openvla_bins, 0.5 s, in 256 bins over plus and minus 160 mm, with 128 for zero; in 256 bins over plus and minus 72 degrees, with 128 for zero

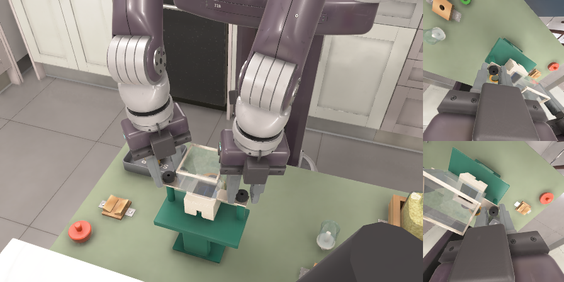R -75 56 676, 11 74 66, -92 33 -21, 28. L 51 85 644, -9 70 71, -99 -2 -10, 28. Base. Camera 647, -1 -73 -69

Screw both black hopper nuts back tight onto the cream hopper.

128 128 128 117 58 65 75 128 128 128 138 57 56 75 128 128 128
